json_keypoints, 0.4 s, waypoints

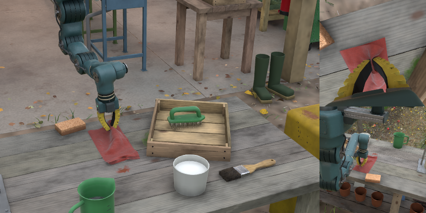R -25 430 30, -9 0 -100, -100 1 9, 2. Base. Camera 496 2033 983, -37 -81 -45, -91 41 2
{"arm": {"points": [-14.6, 429.4, 149.7, -14.4, 429.8, 29.2, -36.3, 429.9, 31.1]}, "base": [0.0, 0.0, 0.000]}

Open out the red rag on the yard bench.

{"arm": {"points": [46.0, 430.2, 184.9, 33.8, 430.5, 64.9, 9.5, 430.7, 69.9]}}
